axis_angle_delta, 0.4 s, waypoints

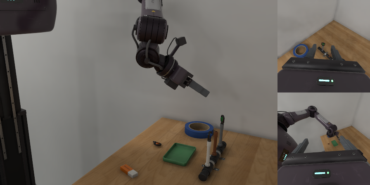R 363 -77 595, 11 91 -39, 98 -17 -10, 110. L 568 305 229, 59 57 -57, 70 -72 0, 50. Camera 885 -478 469, -56 78 -29, 82 58 -1

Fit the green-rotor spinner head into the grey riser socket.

done
